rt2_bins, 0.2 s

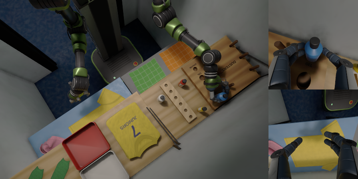R 320 -420 202, 0 0 -100, 0 100 0, 60, tips 0 -39 145, 12 38 146, -12 38 146. L 810 243 403, 80 21 -56, 26 -97 0, 44, tips 0 32 145, 12 -29 146, -12 -30 146. Base. Camera 664 -231 1376, -16 10 -98, 57 82 0

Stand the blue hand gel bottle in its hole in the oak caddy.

0 128 128 128 128 128 128 134 128 128 128 128 128 128 128 128 128 128 128 128 128 128 128 148 128 132 128 128 125 128 128 125 128 128 128 128
